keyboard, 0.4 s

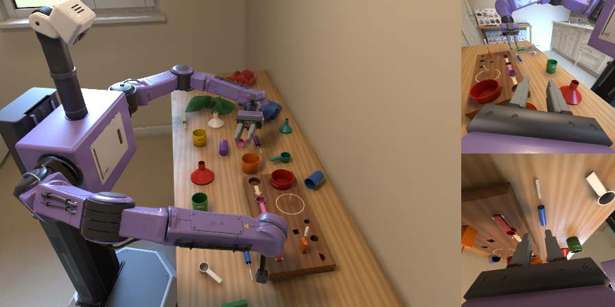R 62 761 580, -9 84 54, -99 0 -16, 30. L 42 699 992, -30 26 -92, -93 14 35, 36. Base. Camera 844, 0 61 79, 100 0 0

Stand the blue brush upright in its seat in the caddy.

R> a8 f17 i6 j1
